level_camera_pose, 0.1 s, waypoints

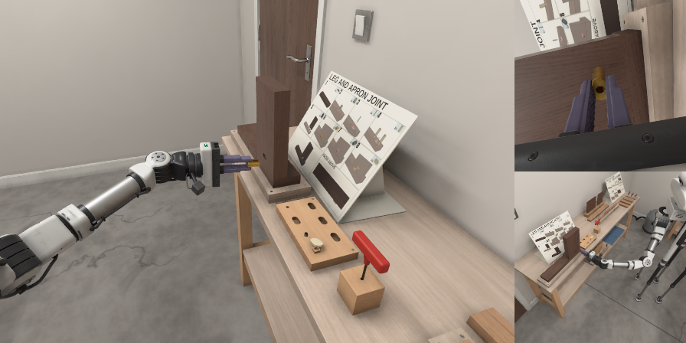R -36 410 724, 97 8 21, -8 100 -4, 13. Base. Camera 507, -1 52 86, 100 2 0
R491602431597508521492600496013 B500500500

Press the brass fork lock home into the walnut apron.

R492604437596500529500600500000
